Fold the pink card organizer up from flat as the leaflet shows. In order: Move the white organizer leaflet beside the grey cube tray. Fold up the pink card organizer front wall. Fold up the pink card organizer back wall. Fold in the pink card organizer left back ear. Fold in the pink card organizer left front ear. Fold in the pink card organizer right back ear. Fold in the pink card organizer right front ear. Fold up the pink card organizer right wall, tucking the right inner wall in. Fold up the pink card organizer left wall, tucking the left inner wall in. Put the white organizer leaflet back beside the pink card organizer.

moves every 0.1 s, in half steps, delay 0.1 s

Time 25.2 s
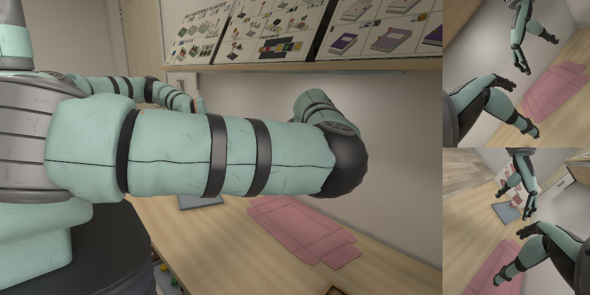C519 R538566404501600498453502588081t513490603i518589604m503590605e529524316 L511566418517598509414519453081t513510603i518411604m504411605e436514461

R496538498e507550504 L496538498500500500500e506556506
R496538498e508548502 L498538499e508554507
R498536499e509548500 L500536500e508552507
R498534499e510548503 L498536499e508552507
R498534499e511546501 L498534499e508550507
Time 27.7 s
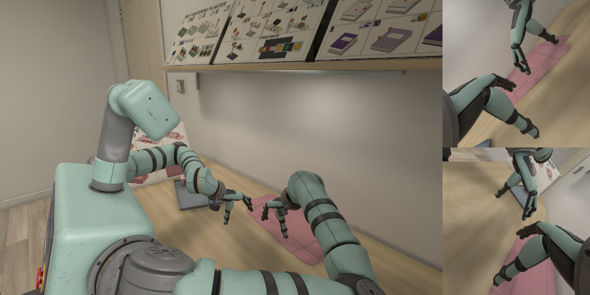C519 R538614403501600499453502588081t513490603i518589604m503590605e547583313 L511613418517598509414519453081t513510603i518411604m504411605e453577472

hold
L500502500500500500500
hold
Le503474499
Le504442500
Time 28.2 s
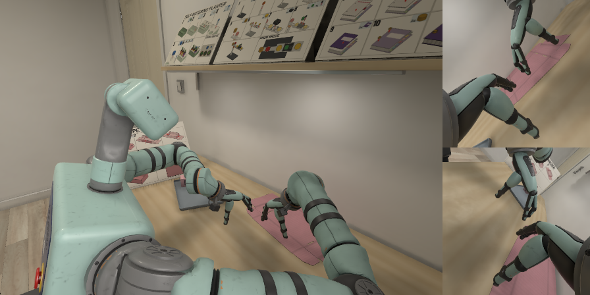C519 R538614404501600498453502588081t513490603i518589604m503590605e547583313 L511614418517598509414519453081t513510603i518411604m504411605e453577472

Le505432496
R498498499 L497498496500500500500e506434494
L498496499e504452493
Le499480497
hold
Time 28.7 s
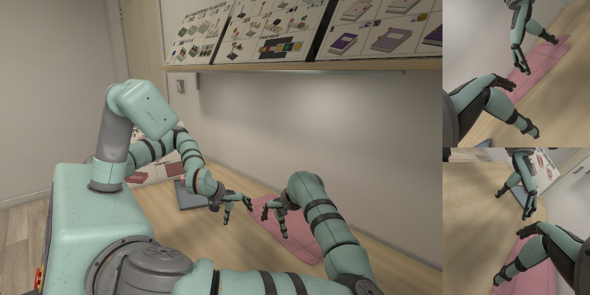C519 R537614403501600498453502588081t513490603i518589604m503590605e547583313 L511614418517598509414519454081t513510603i518411604m504411605e454560470

hold
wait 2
Rm500498500
Ri498500500m500483498
Ri496500500m500460486
Ri496500500m501453466
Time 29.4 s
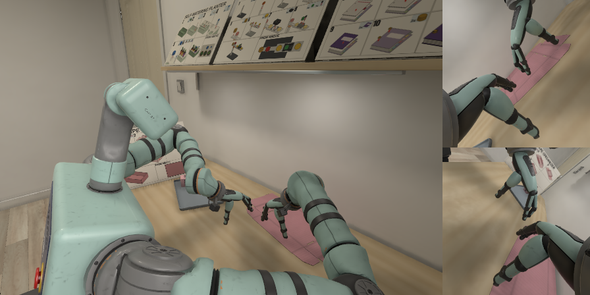C519 R537614403501600498453502588081t513490603i517589604m503584605e547583313 L511614418517598509414519454081t513510603i518411604m504411605e454559470

Ri497500500m502467462
Rm501487473
Rm501497488
hold
hold
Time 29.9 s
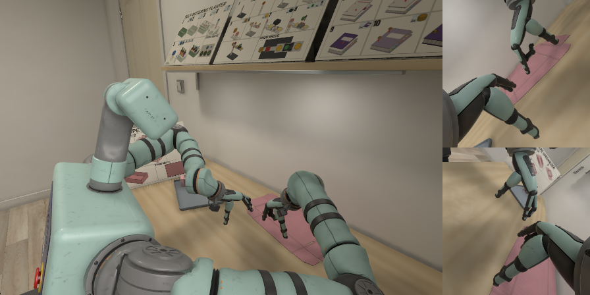C519 R537614403501600498453502588061t513490603i513589604m505537565e547583313 L511614418517598509414519454081t513510603i518411604m504411605e454560470

Li499500500m500502500
Li498500500m500516498
Li496500500m500540486
Li496500500m501547466
Lm502533462
Lm501513473
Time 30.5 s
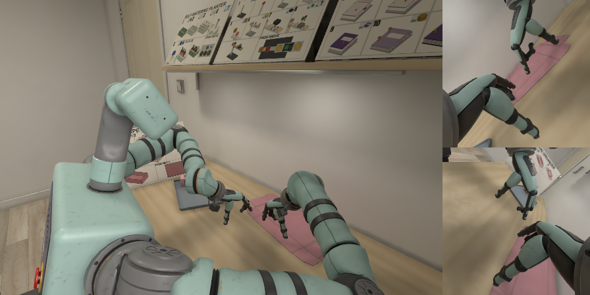C519 R537614403501600498453502588061t513489603i513589604m505536563e547583313 L511614418517598509414519454067t513510603i514411604m504450590e454560470

hold
Lm500501496
L498498499t500499500i500501500
R528504520500504500500 L521508512t500494501i500507501
R569514549500512500500 L552522531t500491499i500512494
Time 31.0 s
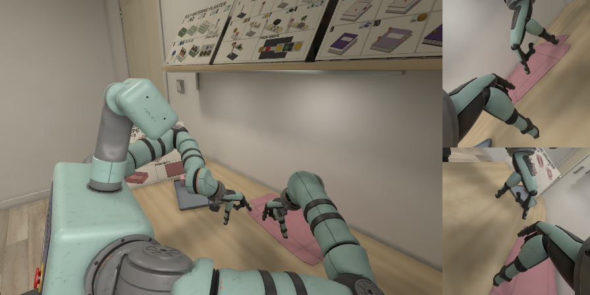C519 R537614403501600498453502588061t513489603i513589604m505536563e547583313 L511614418517598509414519454059t513510603i513413605m505464563e454560470

R592522566500518500500 L571530541t500488494i500510490
R597524569501520498500 L575530546t500487488i500507488
R600522568499518497500 L575528543t500490492i499502496
R596520566500518496500 L571528541t500490498i500509499m500500498
R565530544502514496500 L550524530t500500497i500502496m500499500e511522492
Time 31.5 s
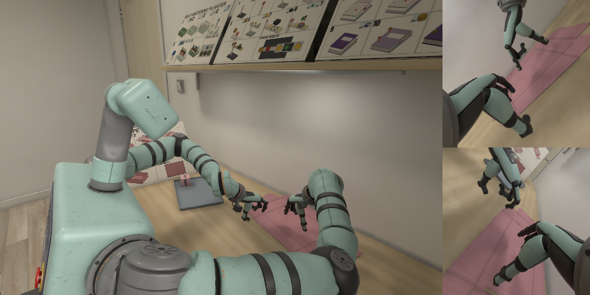C519 R561620420499600497465502594061t513489603i513589604m505536563e544584334 L529622428516598509413518453034t513492595i513428596m505464563e455569470

R524544515 L518520512t500497499i501503499m500500499e507514495
R504542502 L504516500t501487497i502511498m500500498
R499532497500502496500 L501514498t500502498i500498498m500500501
R497526496 L498514499t500500499i500501497m500500501
R496522498 L497516501t500506498i499494498
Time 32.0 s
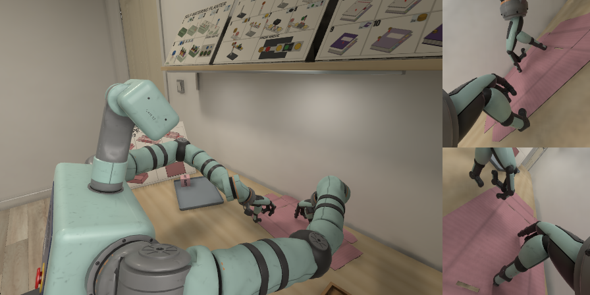C519 R570631426500600498471502596061t513489603i513589604m505536563e539586345 L536628432517598509414519454020t513483593i514438594m505464561e456573469

R496518498 L500510500t499505499i499495499
R496524498 L500504500
R498524499
R498524499
Ri502499501
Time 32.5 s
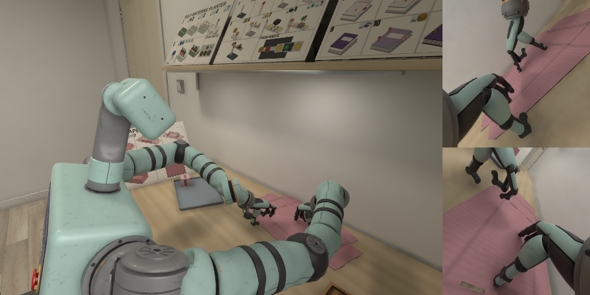C519 R570633426501600500472500596062t512489603i512590603m505536563e538588345 L536631432517598509414519454031t512491591i513430591m505464562e457575469

hold
Rt502502501
hold
L504498502
Rt502503501i503499501 L505498503
hold
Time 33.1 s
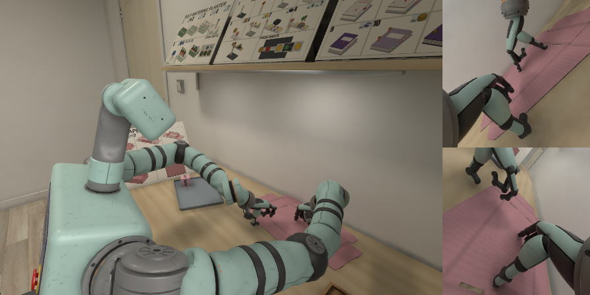C519 R570633426501600500472500596062t512488603i512589604m505536563e538588345 L536631432517598509414519454032t512491591i513430591m505464562e457575469

hold
R498526499 L505510503
R496530498t502504502 L511522504
R496530498 L514516508
L513504509
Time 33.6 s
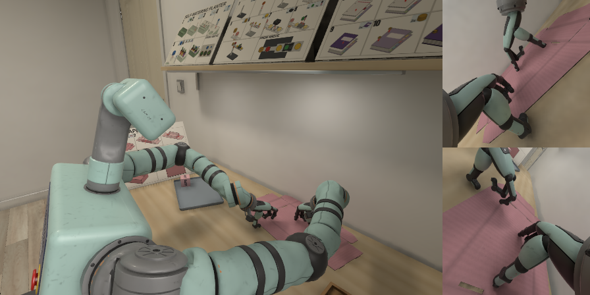C519 R570633426501600500472500596062t512488603i512589604m505536563e538588345 L538634432517598509414519454032t512491591i513430591m505464562e457577468

L513500509
Rt502505502i503498501 L514500508
L512498507
Rt503505502 L508496507t501497499
L508494507t501496499
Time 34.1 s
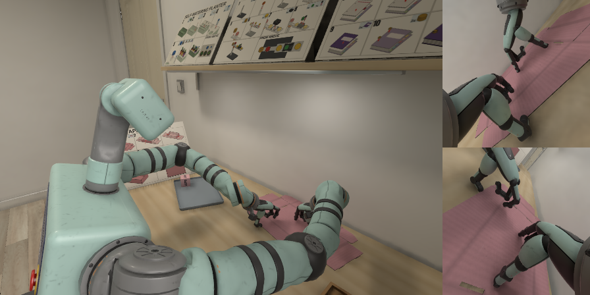C519 R570633426501600500472500596062t512489603i512590603m505536563e538588345 L540633433516598509413519454035t512494592i513430591m505464562e458577468

Ri504497502 L508490507t501495498
Rt503505502 L509486505t501494498
L511482506
L512480507t501493497
L514478508t501492497
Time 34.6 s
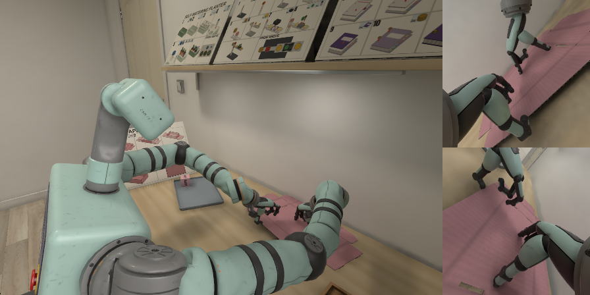C519 R570633426501600500472500596062t512488603i512589604m505536563e538588345 L540630434517598509413519454035t512494592i513430591m505464562e458576468

Rt504506502 L518476510
L523476512e507480495
Rt504507502i505497501 L528480515t502493496
L528484515t502494497
Rt505507502i506496502 L521496512
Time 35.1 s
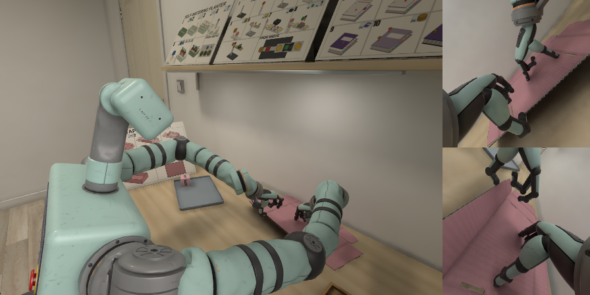C519 R570633426501600500472500596062t512488603i512589603m505536563e538588346 L544623436517598509413519454029t512488590i513430591m505464562e459571467

L512504507t502499499
Lt503502500
Rt504508503 Lt503504500
Lt503505501
L500508500t503505501
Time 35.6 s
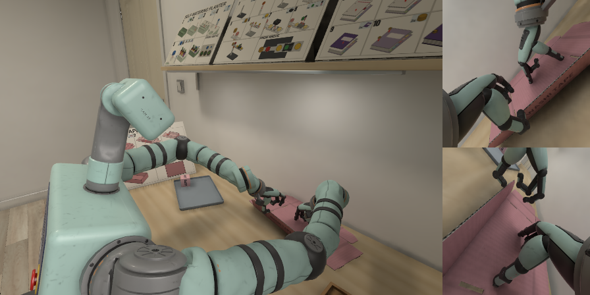C519 R570633426501600500472500596062t513488603i513589604m505536563e538588346 L545622437517598509413519454027t512486589i513430591m505464562e459570467

L482510490497498505500t503505500
Rt504508503 L467514482495498509500t503504500
Rt504509503 L467532482497500505500t500502500
L478552490t498501500
L504542502t498500500
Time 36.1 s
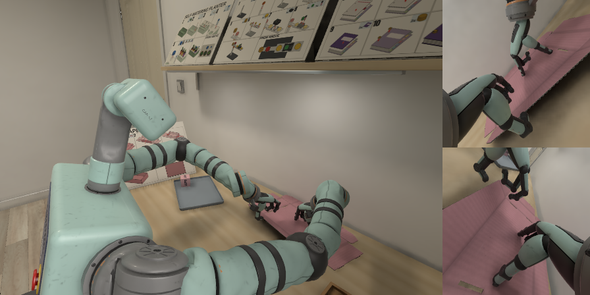C519 R570633426501600500472500596061t513489603i514589604m505536563e538588345 L539628433513599507413515453032t515491591i513430591m505464562e458572468

Ri504495502 L524516515499500502500
L528488524497500505500
Rt503509503 L526468528495500509500
Ri503495502 L535464528496500507500
L544472528e518484485
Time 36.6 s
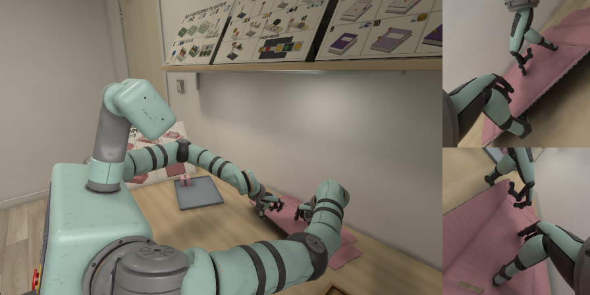C519 R570633426501600500472500596061t514489603i514589604m505536563e538588345 L544629437509599505413510453032t513492591i513430591m505464562e459573467

L550486530e520494479
Rt503509503 L550502530e522508476
L543516526t499498499
L535524519
L525524513
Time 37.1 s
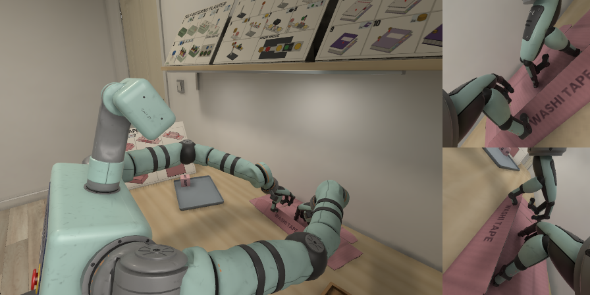C519 R570633426501600500472500596061t513489603i513589604m505536563e538588345 L557627445507600504412508453033t513492591i513430591m505464562e464573462

Rt503509502 L513520509t499498500
Ri504494501 L510520508
L505516507t500495499
Ri505494502 L491500500
Rt505510503i505495502 L477484492t500495499
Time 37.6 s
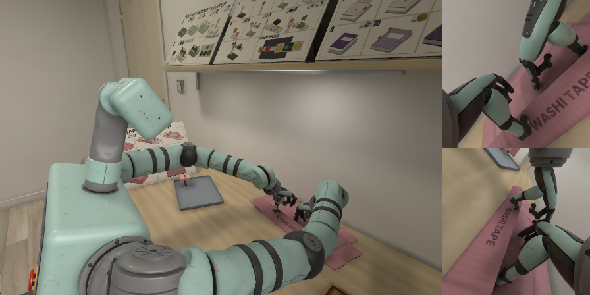C519 R570633426501600500472501596061t512489603i512589604m505536563e538588346 L558629445507600504412508453033t513493591i513430591m505464562e466575459

Ri504496501 L464480483t499496499
Ri503496501 L455480478t499498500
Ri503497500 L460474478
Ri503497500 L468468483t500501500
Rt502511503i503498500 L481478489t501502500
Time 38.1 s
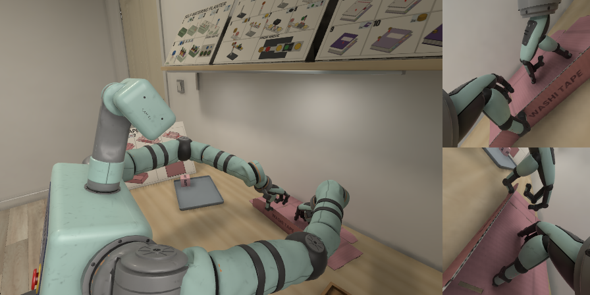C519 R570633426501600500472500596061t513489603i514589604m505536563e538588345 L549622440508600505412510453029t512488591i513430591m505464562e461570465

Ri503498500 Lt501503500
Ri503499500
Rt502511503i503499500
Ri503499500 Lt500501500
Rt502511503i503500500
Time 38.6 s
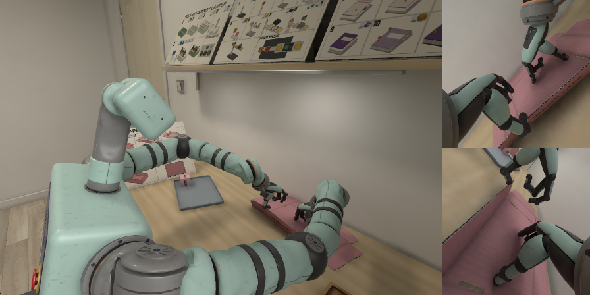C519 R570633426501600500472501596061t513489603i513589604m505536563e538588345 L547620439508600505412509453031t513491591i513430591m505464562e460568466

L502502501
Rt502511503i503500499 L502504501
Ri503500499
Rt502511503i503501499
Ri503501499
Ri503501499
R495516497497486501500i503501499 L496500500t501495500i501505500
R494494494497464501500i503501499 L487498495498500504500
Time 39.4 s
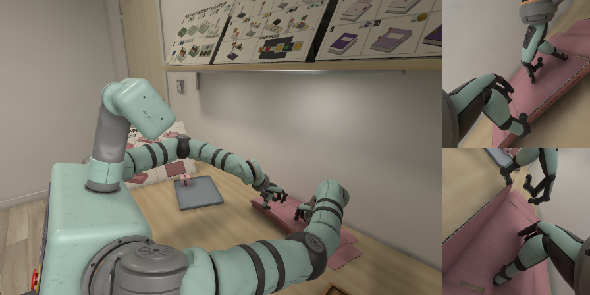C519 R570633426501600499472501596061t513490603i513590603m505536563e538588345 L547621439508600505412509453032t513491591i513430591m505464562e460569466

R477482488497460501500i504501499 L481496494i500505500e495488504
R450480475t498506501 L479492493498500504500t500496500i500505500
R437484465500494500500t498498499i499501499 L477488488t500496500
R440492463t498492498i497501500e517516439 L478490486498502504500
R448498469t499491498 L479494488
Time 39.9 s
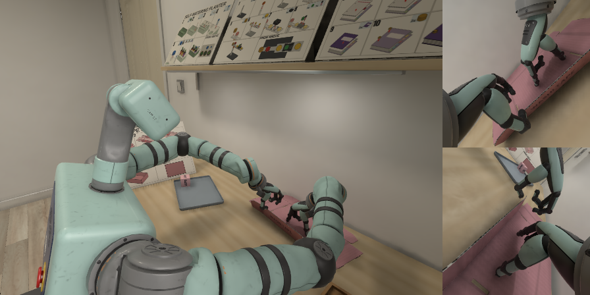C519 R562630422502600498452503588051t514499606i516588604m505536563e541589339 L543620438505600503412506453022t513485591i514438591m505464562e458566468

R453500477 L479496493498500504500t500500499i501504499
R453500477 L477498492497500505500t500503500i500501500
R449500472 L478496490t500499500
R442498468 L479494488498502504500t501492498i501507498m500500499
R440498467 L478494490498502504500t500498500i500499500m500500501
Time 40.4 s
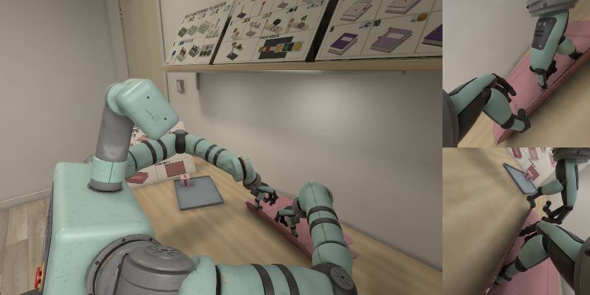C519 R549630415502600498452502588060t513490604i513589604m505536563e544592326 L537619435502600501412503453020t513484591i514440591m505464562e456564469

R446500470 L497498501496502507500
R460500478 L555508532494504515500m500500501
R482500490 L602518556491506520500
R525500513 L598524549491506516500
R556500531 L577526535494504511500
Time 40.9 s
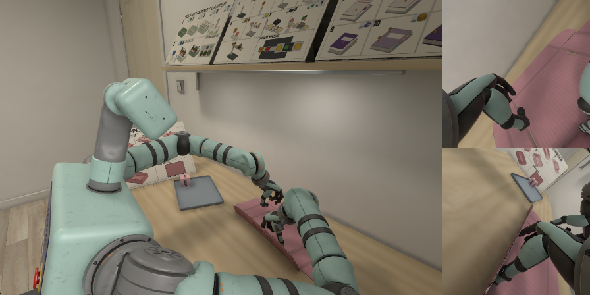C519 R538629408501600498452502588060t513490604i513589604m505536563e544593318 L546620440491600496410490456018t513482591i514439591m505464563e462566465

R565504535 L567524528495502509500
R556508531 L562522525497502505500
R532516517 L550524521
R511520506 L534528516501500498500
R500522500 L511530508
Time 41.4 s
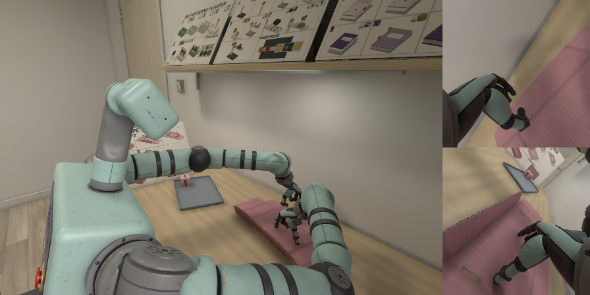C519 R552632416500600498452502588060t513490603i513589604m505536563e543592329 L565627448482598491411480460018t513482591i514439591m505464563e477574443

R498530499t499499500 L496532503
R499530502i500498501 L494522503
R502530501
Ri501498501
hold
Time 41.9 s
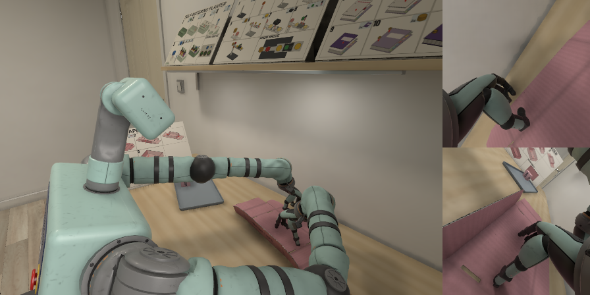C519 R552633416500600500452500588062t512488603i512590603m505536563e542594329 L566633449483598492411481460018t513482591i514439591m505464563e481577432

hold
Rt500502501i500498501
L501496503
hold
L499496502
Rt500503501
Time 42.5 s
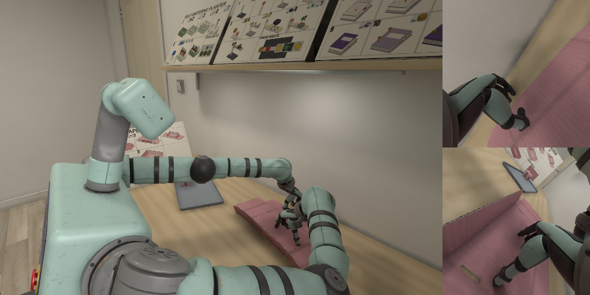C519 R552633416500600500452500588062t513488603i513590604m505536563e542594329 L567633449483598492411481459018t513482591i514439591m505464563e481577431

Ri500497501
hold
Rt500504501 L497506501
L496516503
L495514502
L489506496
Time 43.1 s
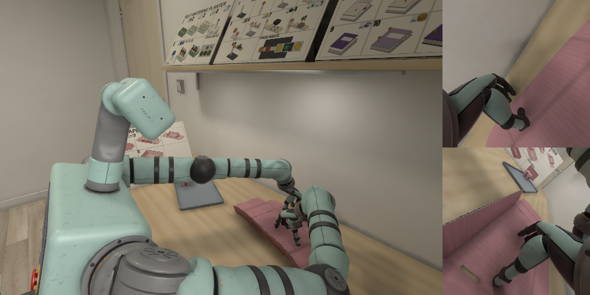C519 R552633416500600500452500588063t513488603i513590604m505536563e542594329 L566634449483598492411481459018t513482591i514439591m505464563e481578431

Rt500505501i500496501 L484502496
Rt499505502 L484500496
L488500498
Rt499506502i499495502 L491498500i500505500
L493496501i500507500
